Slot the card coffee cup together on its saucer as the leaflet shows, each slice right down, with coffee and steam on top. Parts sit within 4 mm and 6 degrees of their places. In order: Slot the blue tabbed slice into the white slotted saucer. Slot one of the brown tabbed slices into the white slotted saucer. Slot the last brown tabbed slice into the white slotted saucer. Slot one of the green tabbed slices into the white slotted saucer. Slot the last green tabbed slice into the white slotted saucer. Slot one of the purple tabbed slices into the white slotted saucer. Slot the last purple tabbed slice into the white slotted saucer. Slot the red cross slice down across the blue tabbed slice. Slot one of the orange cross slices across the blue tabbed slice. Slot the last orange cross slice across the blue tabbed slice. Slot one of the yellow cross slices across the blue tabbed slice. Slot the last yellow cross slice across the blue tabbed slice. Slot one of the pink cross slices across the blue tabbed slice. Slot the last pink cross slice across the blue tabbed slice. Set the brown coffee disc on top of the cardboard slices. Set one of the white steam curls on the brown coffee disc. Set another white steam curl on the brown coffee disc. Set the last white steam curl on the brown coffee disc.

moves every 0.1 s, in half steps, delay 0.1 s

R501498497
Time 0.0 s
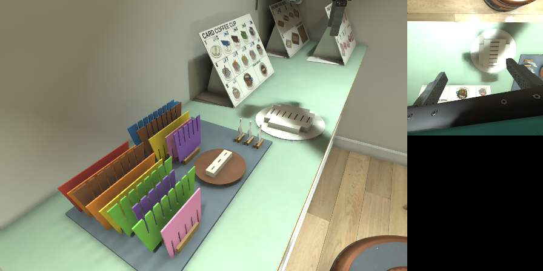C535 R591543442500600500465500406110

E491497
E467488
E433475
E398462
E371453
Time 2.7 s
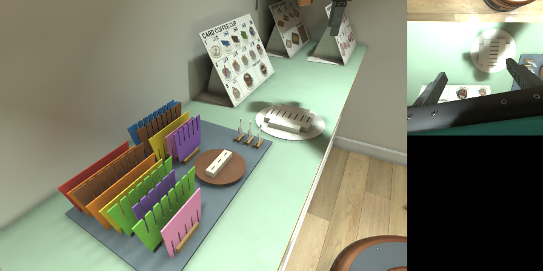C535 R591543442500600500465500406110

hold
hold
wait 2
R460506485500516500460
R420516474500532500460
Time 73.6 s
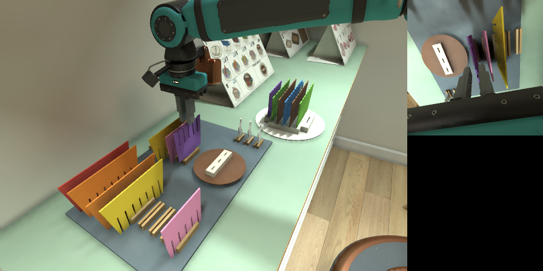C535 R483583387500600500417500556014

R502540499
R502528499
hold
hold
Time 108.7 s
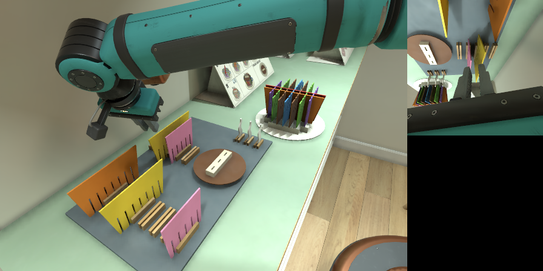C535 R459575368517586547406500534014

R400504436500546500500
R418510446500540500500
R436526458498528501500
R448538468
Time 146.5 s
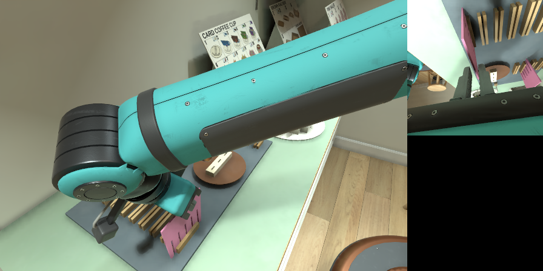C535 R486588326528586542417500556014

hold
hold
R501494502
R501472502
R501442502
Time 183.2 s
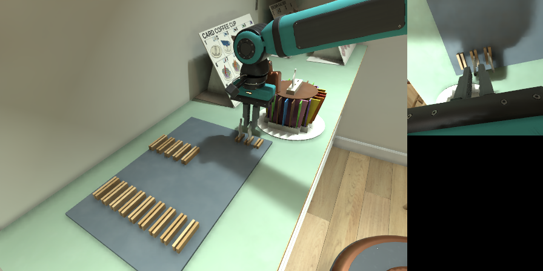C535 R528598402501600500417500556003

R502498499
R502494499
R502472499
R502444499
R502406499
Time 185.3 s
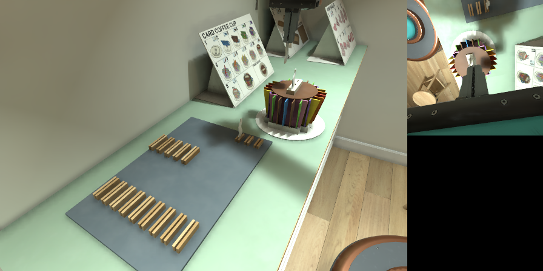C535 R558545425500600499416500555002

R556586538
R529594519
R514588507
R507560500
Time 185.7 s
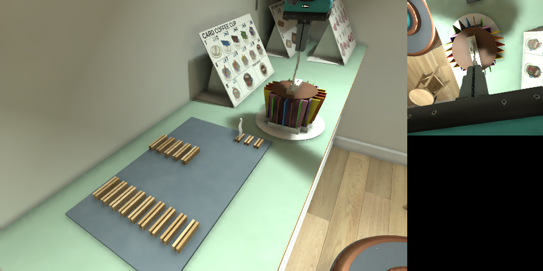C535 R566557432500600500416500555002

hold
hold
hold
hold
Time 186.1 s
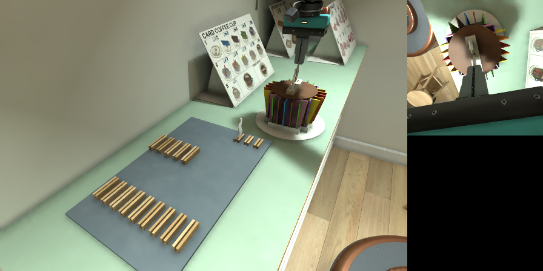C535 R567563432500600500416500555002

hold
R501504497
R501510497
R501516497
R501520497
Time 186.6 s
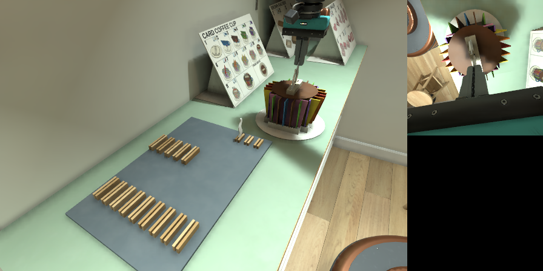C535 R567564432500600500416500555002

R501524497
R501528497
R502522496
hold
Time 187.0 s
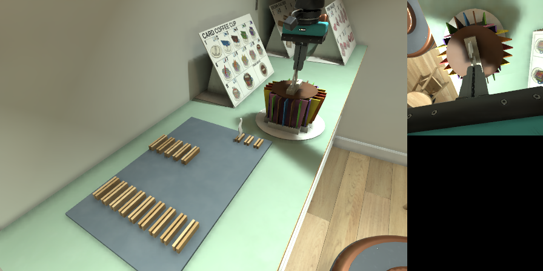C535 R567568432500600500416500555002

hold
R501502497
hold
hold
R501502497500500500514
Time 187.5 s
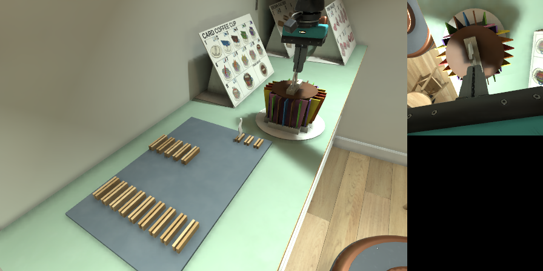C535 R567569432500600500416500555002

R502502499500500500512
hold
hold
R501484497
R501462497
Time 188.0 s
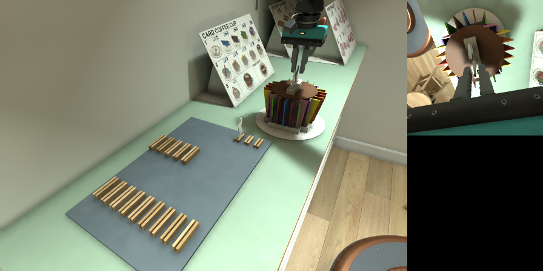C535 R567569432500600500416500555014

R489440490
R468424480
R437432462
R405454445
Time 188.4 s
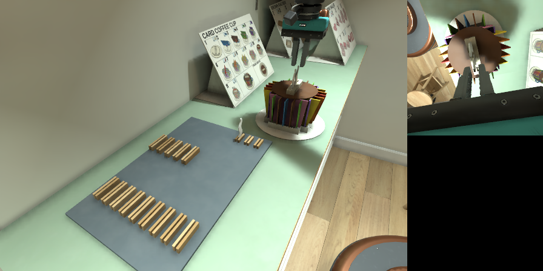C535 R564561431500600500416500555014

R381476432
R370490425498502501500
R365496421
R365498421
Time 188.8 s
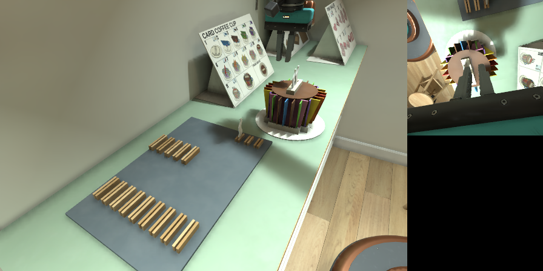C535 R547557421501600500416500555014

R367508423
R376526429
R401552441
R436584461
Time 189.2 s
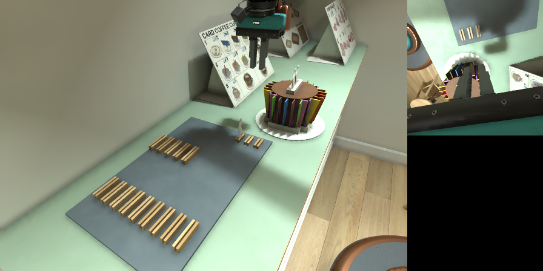C535 R527559410501600500417500555014

R469608479
R489622491501502502500
R498620497
R501608497
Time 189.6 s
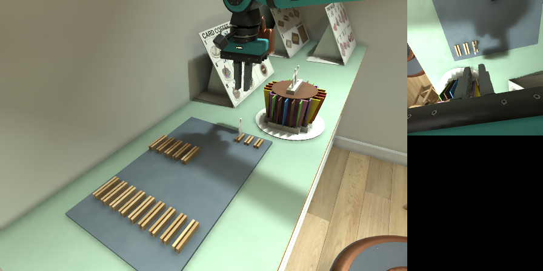C535 R521575407500600500417500556014

R502582499500500500500
R503550498
hold
hold
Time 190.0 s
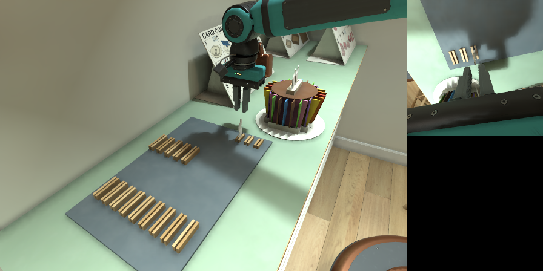C535 R521587407500600500417500556014

hold
hold
R501518497
R501538497
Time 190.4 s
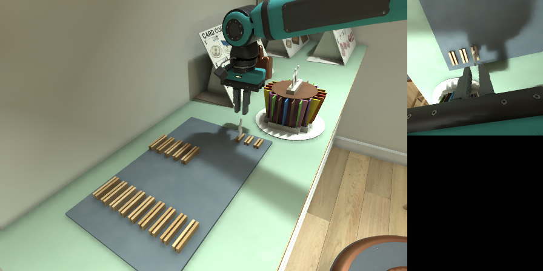C535 R521588407500600500417500556014

R501554497
R502554499
R502538499
R502520499
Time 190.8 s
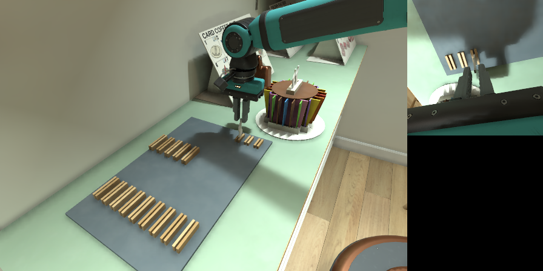C535 R521597407500600500417500556014

hold
R502500499500500500486
hold
R502498499
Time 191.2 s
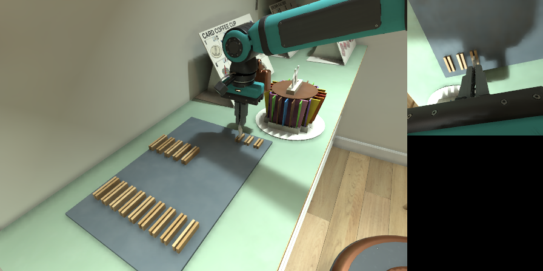C535 R521598407500600500417500556002

hold
R501494497
R501472497
R501444497
R502406499
R502378499
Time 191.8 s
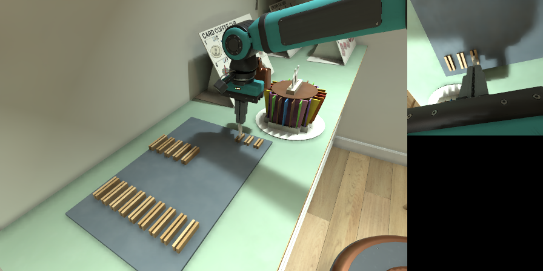C535 R521594407500600500417500556002

R502360499
R501352497
R501350497
R503350498
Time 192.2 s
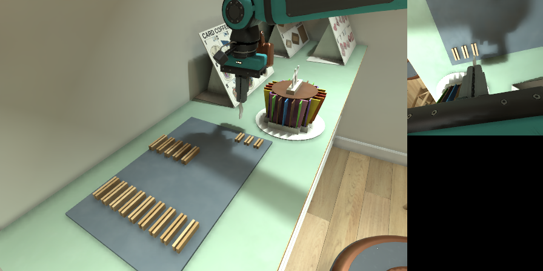C535 R521573407500600500417500556002

R512352504
R526360514
R556388532
R585420551
